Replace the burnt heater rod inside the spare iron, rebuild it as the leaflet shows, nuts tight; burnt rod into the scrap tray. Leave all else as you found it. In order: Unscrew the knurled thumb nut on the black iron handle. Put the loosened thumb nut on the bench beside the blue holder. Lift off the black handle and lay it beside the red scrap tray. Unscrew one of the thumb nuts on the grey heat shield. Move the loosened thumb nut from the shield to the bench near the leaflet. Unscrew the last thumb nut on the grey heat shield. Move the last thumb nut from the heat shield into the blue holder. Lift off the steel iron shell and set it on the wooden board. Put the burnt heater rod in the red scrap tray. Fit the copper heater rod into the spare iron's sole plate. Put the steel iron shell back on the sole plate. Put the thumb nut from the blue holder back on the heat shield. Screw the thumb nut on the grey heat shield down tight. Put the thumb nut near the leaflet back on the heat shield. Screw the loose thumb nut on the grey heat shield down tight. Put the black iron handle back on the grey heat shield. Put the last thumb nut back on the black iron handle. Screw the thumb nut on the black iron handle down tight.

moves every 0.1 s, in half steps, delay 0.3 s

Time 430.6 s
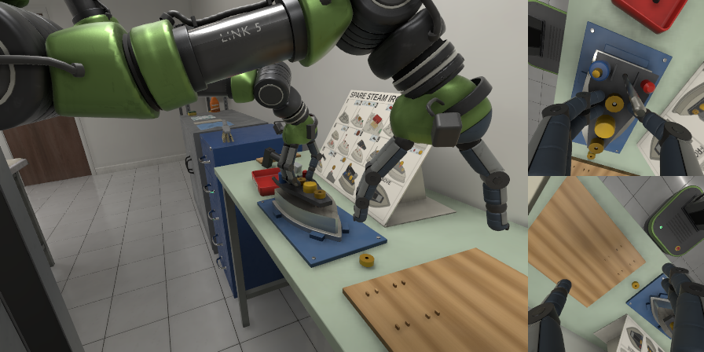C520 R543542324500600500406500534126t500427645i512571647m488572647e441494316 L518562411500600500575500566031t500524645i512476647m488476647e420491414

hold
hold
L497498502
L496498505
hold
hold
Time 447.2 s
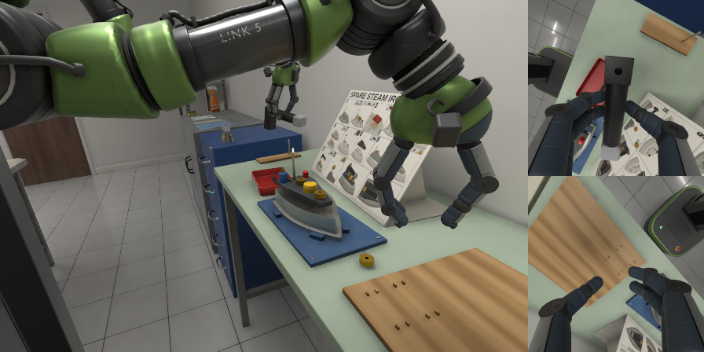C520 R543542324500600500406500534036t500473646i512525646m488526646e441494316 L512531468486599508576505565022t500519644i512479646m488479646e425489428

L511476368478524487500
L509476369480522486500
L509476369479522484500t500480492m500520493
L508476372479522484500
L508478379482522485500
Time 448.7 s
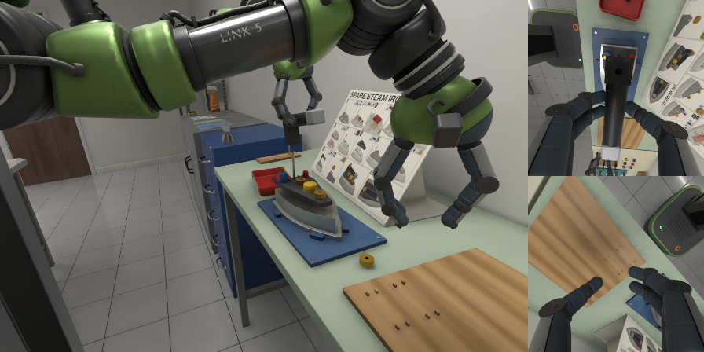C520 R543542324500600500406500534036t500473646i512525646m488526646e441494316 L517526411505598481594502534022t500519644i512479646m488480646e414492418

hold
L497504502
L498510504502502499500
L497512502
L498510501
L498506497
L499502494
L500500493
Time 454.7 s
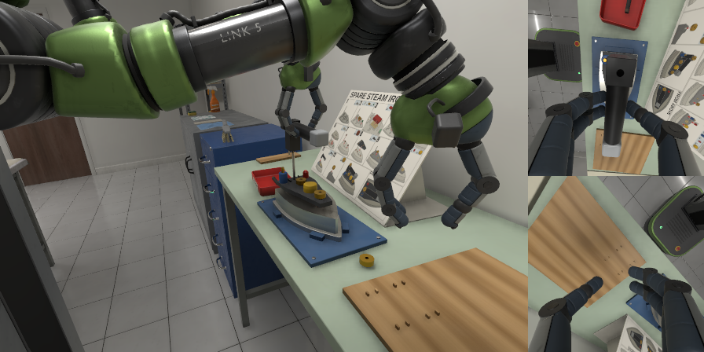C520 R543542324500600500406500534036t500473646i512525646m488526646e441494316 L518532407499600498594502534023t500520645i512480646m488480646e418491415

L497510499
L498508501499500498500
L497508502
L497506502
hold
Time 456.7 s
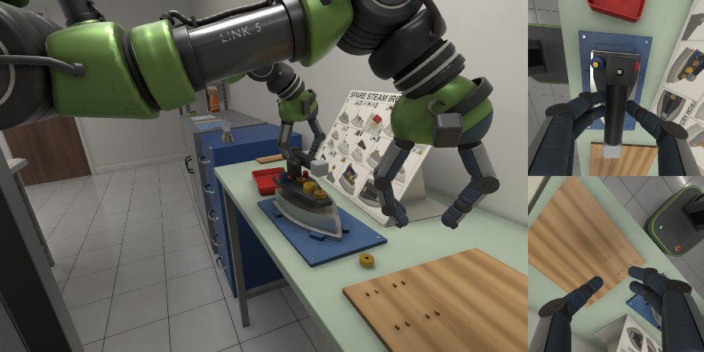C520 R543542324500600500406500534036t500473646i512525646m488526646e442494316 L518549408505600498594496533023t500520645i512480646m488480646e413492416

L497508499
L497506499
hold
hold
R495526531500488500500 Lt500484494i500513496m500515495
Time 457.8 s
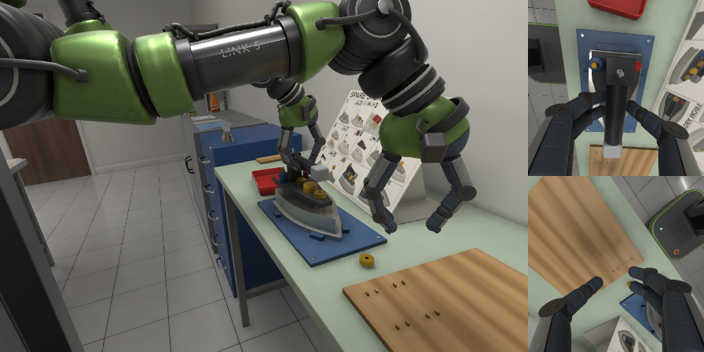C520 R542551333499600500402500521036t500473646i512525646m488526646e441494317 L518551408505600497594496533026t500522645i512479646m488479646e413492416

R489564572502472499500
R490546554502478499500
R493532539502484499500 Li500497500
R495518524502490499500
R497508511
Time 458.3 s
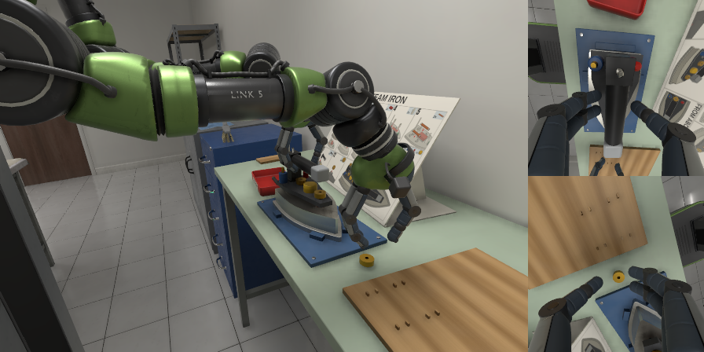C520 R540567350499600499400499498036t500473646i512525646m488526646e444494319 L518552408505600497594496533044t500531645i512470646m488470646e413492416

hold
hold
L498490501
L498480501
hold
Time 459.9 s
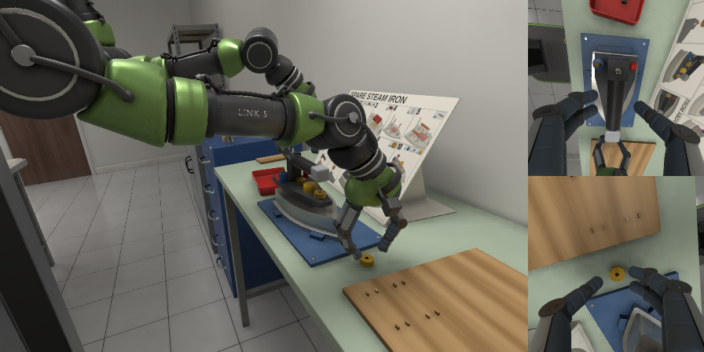C520 R540577356500600500400500491036t500473646i512525646m488526646e447493321 L518543410506600497594496534049t500534645i512467646m488467646e413493416

L478500545
hold
hold
hold
L497498499
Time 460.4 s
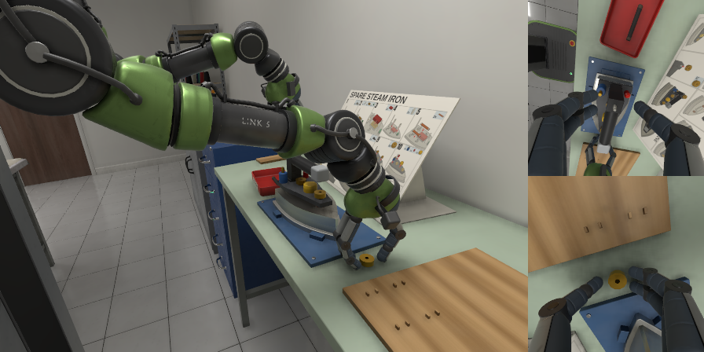C520 R540581356500600500400500491036t500473646i512525646m488526646e449493322 L511539425504600497588497547049t500534645i512467646m488467646e407493418

L488500523500494500500
L470502564501482502500
L455504601501472502500
L446504620501466502500
L442504627501464502500
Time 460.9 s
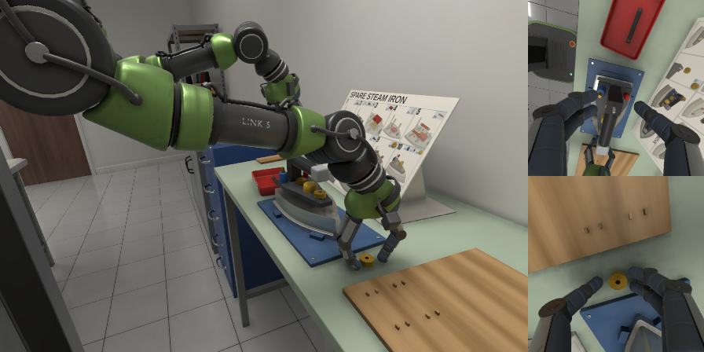C520 R540581356500600500400500491036t500473646i512525646m488526646e449493322 L511540426504600498587497549049t500534645i512467646m488467646e407493418

L442506630500464504500
L443504629502464503500
L443504629502464503500
L447504622502466503500
L449504611502470503500
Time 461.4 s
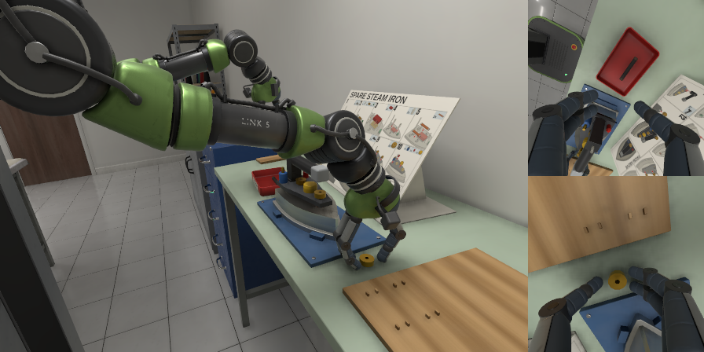C520 R540581356500600500400500491036t500473646i512525646m488526646e449493322 L500541451502600498573499568049t500534645i512467646m488467646e402494420

L457502593504474502500
L466502573503480501500
L477502548503486501500
L487500526
hold
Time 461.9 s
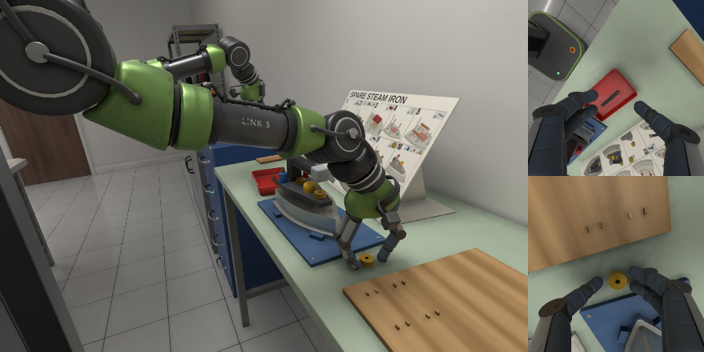C520 R540581356500600500400500491036t500473646i512525646m488526646e449493322 L490542475501600499556500583049t500534645i512467646m488467646e402494422

hold
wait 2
Rt500505500i500495500m500495500
hold
Rt500505500
Rt500505500i500495500m500495500
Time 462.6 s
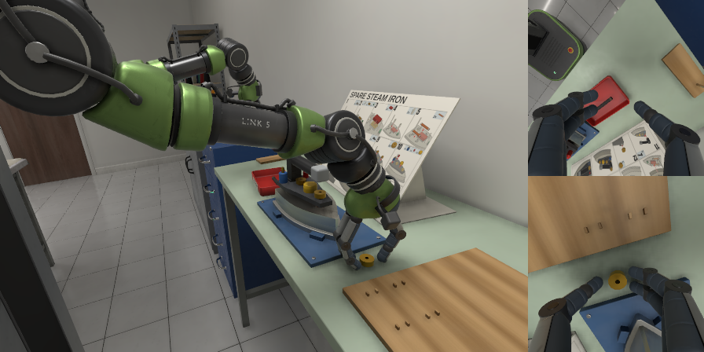C520 R540581356500600500400500491036t500473646i512525646m488526646e449493322 L488542480500600500553499585049t500534645i512467646m488467646e402494423

Rt500505500i500495500m500496500
Rt500505500i500495500m500496500
Rt500505500i500495500m500495500
Rt500501500i500500499
Rt500502500i500499500m500499500
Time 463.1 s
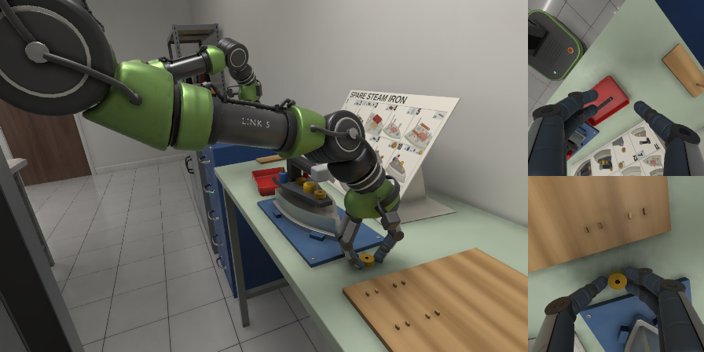C520 R540581356500600500400500491022t500480646i512519647m488519646e449493322 L488542480500600500553499585049t500534645i512467646m488467646e402494423

Rt500506498i500495499m500497499
Rt500511496i500491498m500494498
hold
R497496499t500510496m500492497
R497488499
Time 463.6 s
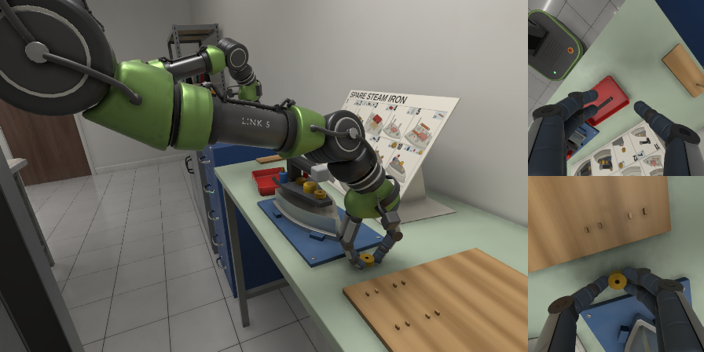C520 R540581356500600500400500491018t500482646i512517647m488517647e449493322 L488542480500600500553499585049t500534645i512467646m488467646e402494423

R497478499i500491497
R499464498
R500442500499498498500
R499412498500496500500
R497386499500494500500
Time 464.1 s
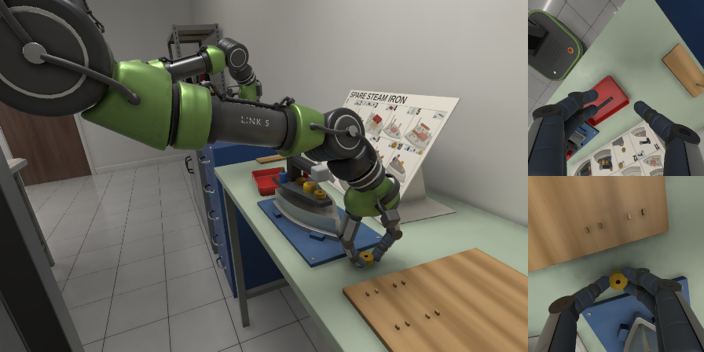C520 R540580356500600500400500491015t500484645i512517647m488516646e448493322 L488542480500600500553499585049t500534645i512467646m488467646e402494423

R497370499500492500500
R497362506500490500500t500511496i500490496m500491497
R491364517498488501500t500512496i500489496m500490497
R481382543498488501500t500513495i500488495m500490496
R469414577500488500500
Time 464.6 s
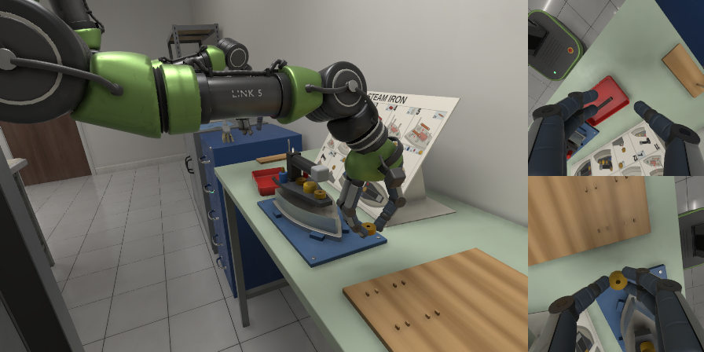C520 R540562356500600500401500488015t500484645i512517647m488516646e443494320 L488542480500600500553499585049t500534645i512467646m488467646e402494423

R456446607501490502500
R449470623501490502500
R446482629501490502500
R445488632500490500500
R445490632500490500500
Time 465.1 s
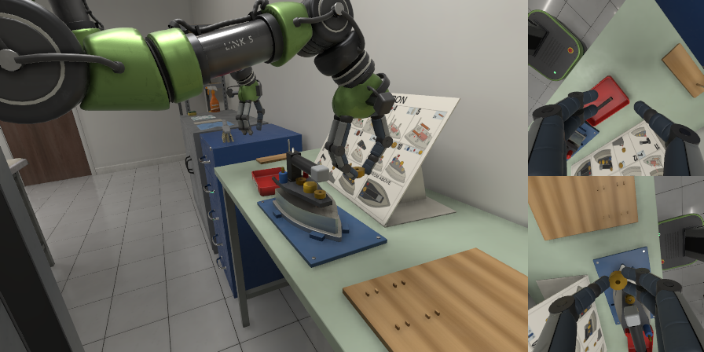C520 R535540369500600500402500479015t500484645i512516646m488516646e444493322 L488542480500600500553499585049t500534645i512467646m488467646e402494423

R445490632500490500500
R446488629501490502500
R446488629503490501500
R450492616503492501500
R457496597503492501500
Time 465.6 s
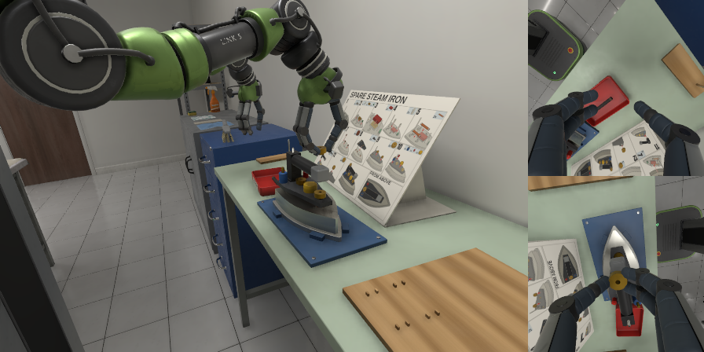C520 R525538394500600499404500473015t500484645i512516646m488516646e447492329 L488542480500600500553499585049t500534645i512467646m488467646e402494423

R468504572
R480514544
R489518520500498500500
hold
hold
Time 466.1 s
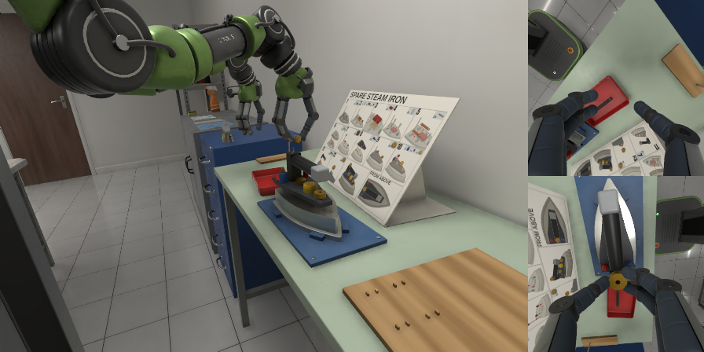C520 R515537418500600500406500467015t500484645i512516646m488516646e450489341 L488542480500600500553499585049t500534645i512467646m488467646e402494423

hold
hold
hold
hold
hold
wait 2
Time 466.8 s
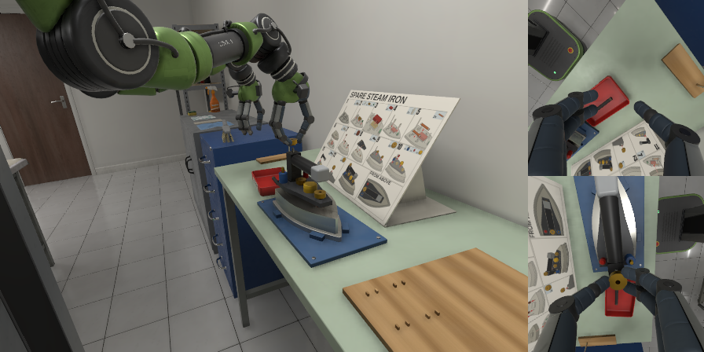C520 R514539420500600500406500466015t500484645i512516646m488516646e450489342 L488542480500600500553499585049t500534645i512467646m488467646e402494423

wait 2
R501504495
R502508492
R502510492
R500508496
R499506498
R499504498
R499504498
R499506498
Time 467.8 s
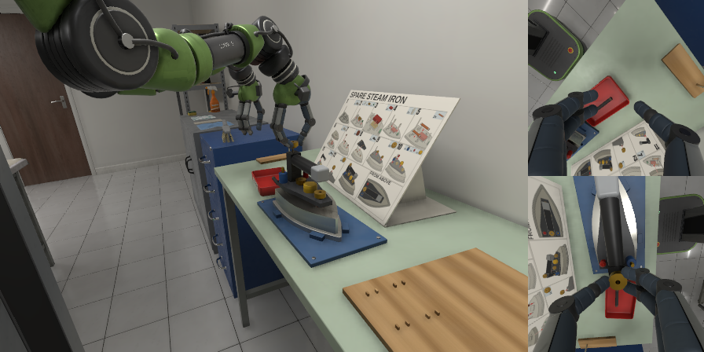C520 R515541419500600500406500466015t500484645i512516646m488516646e450489341 L488542480500600500553499585049t500534645i512467646m488467646e402494423

hold
hold
hold
R499500498
R498496497
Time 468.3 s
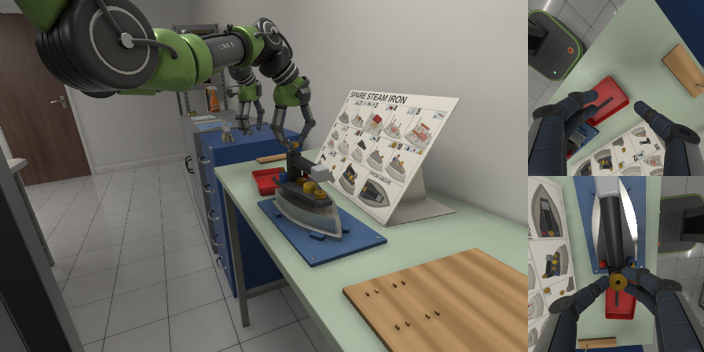C520 R515541419500600500406500466014t500484645i512516646m488516646e450489342 L488542480500600500553499585049t500534645i512467646m488467646e402494423

R498494497
R500494496
hold
hold
R498498497
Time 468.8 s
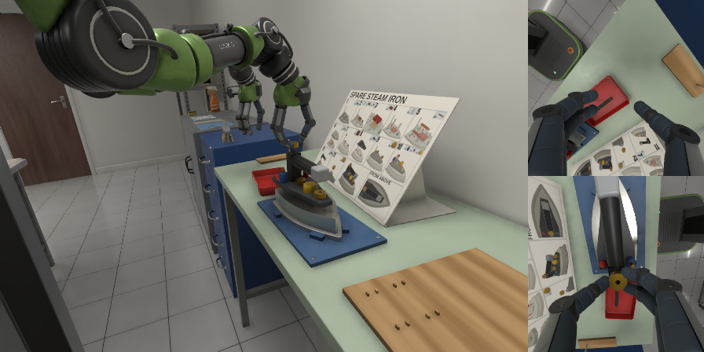C520 R515541419500600500406500466015t500484645i512516646m488516646e450489341 L488542480500600500553499585049t500534645i512467646m488467646e402494423

R498502497
R499504498
R499504498
R499504498
hold
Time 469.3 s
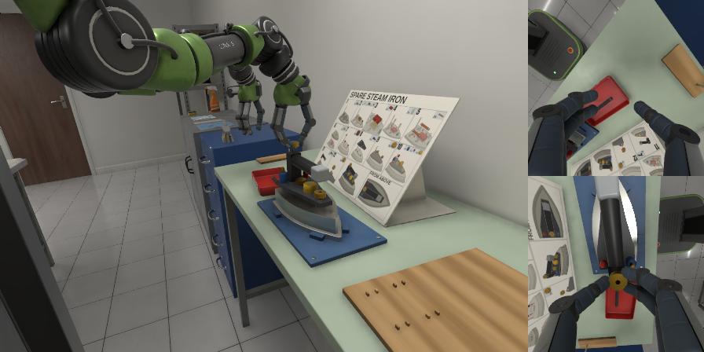C520 R515541419500600500406500466015t500484645i512516646m488516646e450489341 L488542480500600500553499585049t500534645i512467646m488467646e402494423

R499506498
hold
hold
hold
R497500499
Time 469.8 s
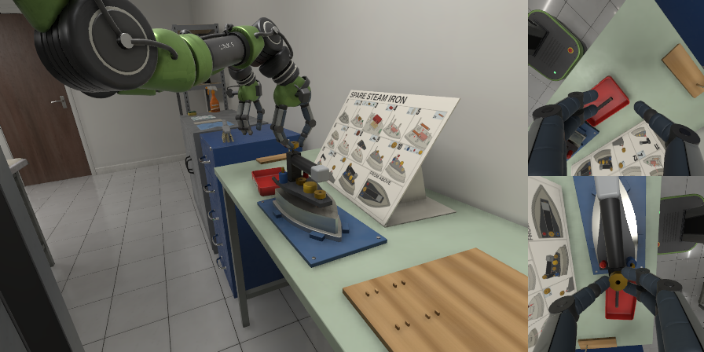C520 R515541419500600500406500466014t500484645i512516646m488516646e450489341 L488542480500600500553499585049t500534645i512467646m488467646e402494423

R497494499
hold
R497494502
hold
hold
R497498499
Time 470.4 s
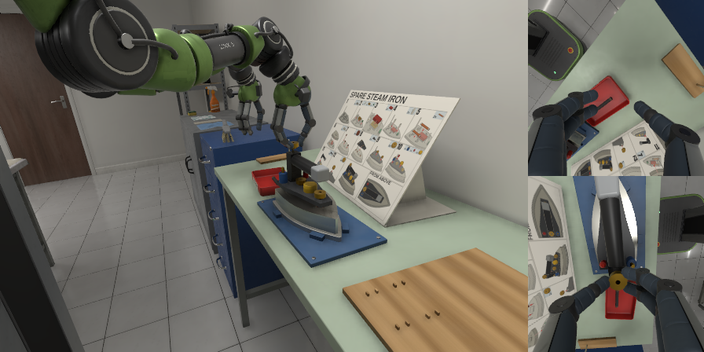C520 R515541419500600500406500466015t500484645i512516646m488516646e450489341 L488542480500600500553499585049t500534645i512467646m488467646e402494423

R499502498
R499504498
R499504498
R499504498
R498504497
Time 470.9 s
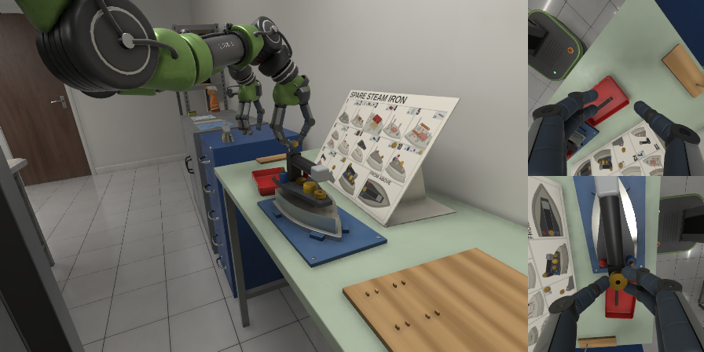C520 R515541420500600500406500466015t500484645i512516646m488516646e450489342 L488542480500600500553499585049t500534645i512467646m488467646e402494423

hold
hold
Rt500510497i500490497m500491498
Rt500508497i500492497m500493498
hold
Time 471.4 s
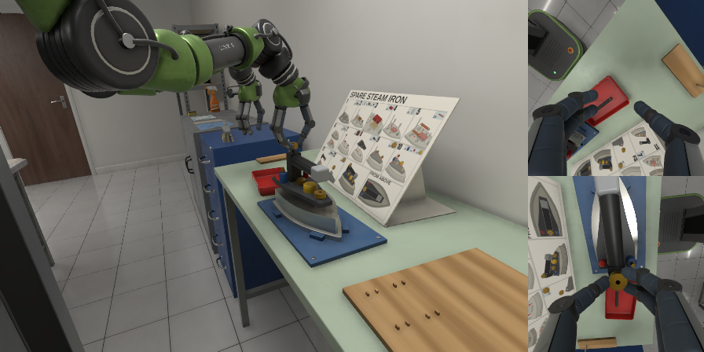C520 R515542420500600500406500466015t500484645i512516646m488516646e450489342 L488542480500600500553499585049t500534645i512467646m488467646e402494423

hold
R500502496
R500506496
R500508496
R500508496500506500500t500509497i500491497m500492497
R500506496500532500500t500511496m500491497
R500502493500562500500t500512496i500490497m500490497
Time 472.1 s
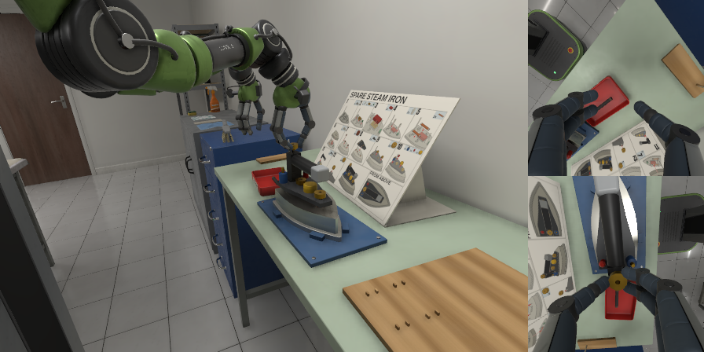C520 R515542420500600500406500466015t500484645i512516646m488516646e450489342 L488542480500600500553500585049t500534645i512467646m488467646e402494423

R500502493500584500500t500513495m500490496
R500502493500594500500
R500502493499598498500
R498500492499594498500
R499500494497568499500
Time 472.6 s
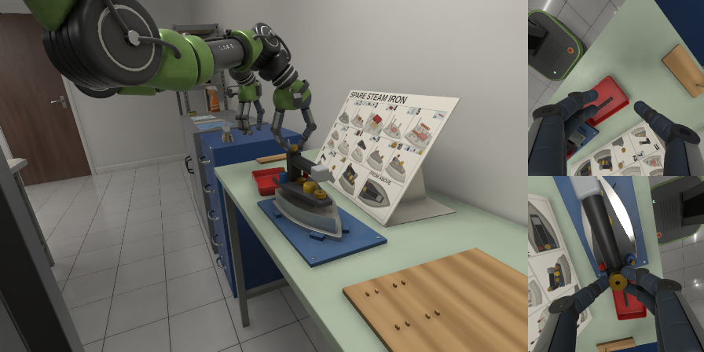C520 R515543420499600500400499492015t500484645i512515646m488516646e451488345 L487542480500600500553499585049t500534645i512467646m488467646e402494423

R499500494497538499500
hold
hold
R499500494500502500500
hold
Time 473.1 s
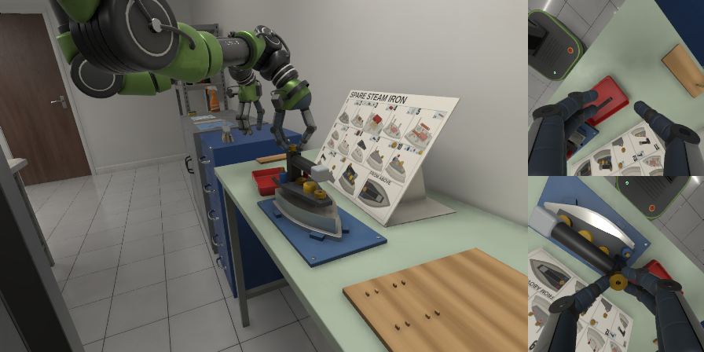C520 R515543419500600500411500546015t500485645i512516646m488516646e455484353 L488542480500600500553500585049t500534645i512467646m488467646e402494423

Rt500506498i500494498m500494498
Rt500499500i500499500m500499500
R500498496t500498500i500501500m500501500
R500496496t500497500i500503500m500503500
R498488497t500497500i500504500m500504500
R496474498t500495500i500505500m500505500
R495468499t500495500m500504500
hold
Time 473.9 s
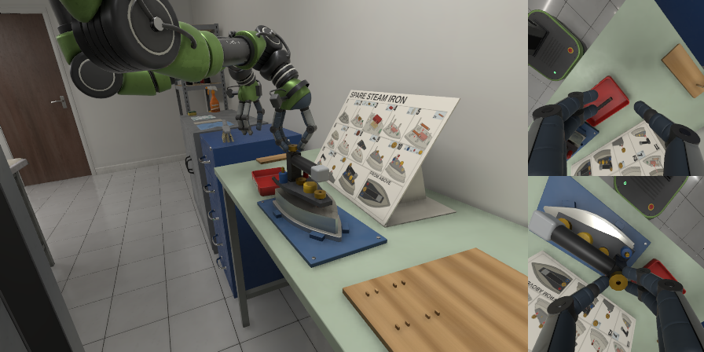C520 R515543419500600500412500548019t500482645i512518647m488519646e455483353 L488542480500600500553499585049t500534645i512467646m488467646e402494423

Rm500499500
hold
hold
R499498498500476500500t500504500i500496500m500496500
R499498498500454500500t500505500i500495500m500495500
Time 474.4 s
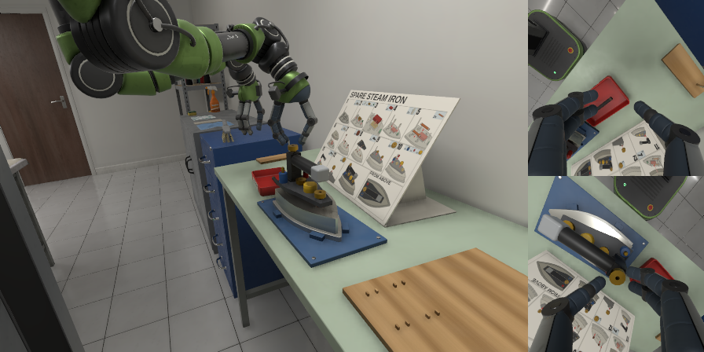C520 R514539419500600500412500548030t500477645i512522647m488524647e455484353 L488542480500600500553499585049t500534645i512467646m488467646e402494423

R498498497500436500500i500495500
R498498497502430499500t500505500i500495500m500495500
R498498497502428499500t500505500i500495500m500495500
R498498497502428499500i500495500m500495500
R501498497502428499500t500505500i500495500m500495500
